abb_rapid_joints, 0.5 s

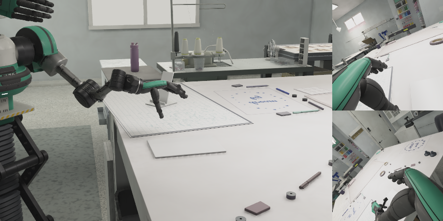R joints 79 58 -26 112 -92 66 -85, 472 -137 1416, 18 95 -26, 98 -20 -8, 96, tips 15 -12 123, 21 106 124, 4 106 125, -13 107 122, -28 104 102. L joints 50 12 -31 79 -34 -88 80, 680 261 1050, 49 31 -81, -37 -77 -51, 96, tips 15 12 123, 21 -106 124, 4 -106 125, -13 -107 121, -29 -104 102. Torso joints 300. Camera 1470 -989 1446, -53 81 -27, 84 55 -1
T_ROB_R: MoveAbsJ [79.3,57.6,-26.2,112.3,-91.9,66.5,-84.6], vmax, fine, tool0;
T_ROB_R: g_MoveTo 96.0;
T_ROB_R: Set_thumb [15.0,-12.1,123.0];
T_ROB_R: Set_index [21.1,105.7,124.2];
T_ROB_R: Set_middle [4.0,106.3,125.3];
T_ROB_R: Set_ring [-12.5,106.7,121.6];
T_ROB_R: Set_little [-28.1,104.4,102.2];
T_ROB_L: MoveAbsJ [50.5,12.5,-31.2,79.0,-34.0,-88.5,80.4], vmax, fine, tool0;
T_ROB_L: g_MoveTo 96.0;
T_ROB_L: Set_thumb [15.0,12.3,122.8];
T_ROB_L: Set_index [21.0,-105.5,124.3];
T_ROB_L: Set_middle [3.7,-105.9,125.2];
T_ROB_L: Set_ring [-12.8,-106.6,121.5];
T_ROB_L: Set_little [-28.5,-104.1,102.4];
Set_torso [300.4];

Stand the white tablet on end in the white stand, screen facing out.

T_ROB_R: Set_thumb [14.9,-12.0,123.1];
T_ROB_R: Set_index [21.1,105.6,124.3];
T_ROB_R: Set_ring [-12.6,106.7,121.6];
T_ROB_L: MoveAbsJ [54.9,10.1,-36.5,73.9,-19.4,-84.1,67.6], vmax, fine, tool0;
T_ROB_L: Set_thumb [15.0,12.8,123.3];
T_ROB_L: Set_index [20.9,-105.5,124.3];
T_ROB_L: Set_middle [3.7,-106.1,125.1];
T_ROB_L: Set_ring [-12.7,-106.6,121.5];
T_ROB_L: Set_little [-28.5,-104.4,102.5];
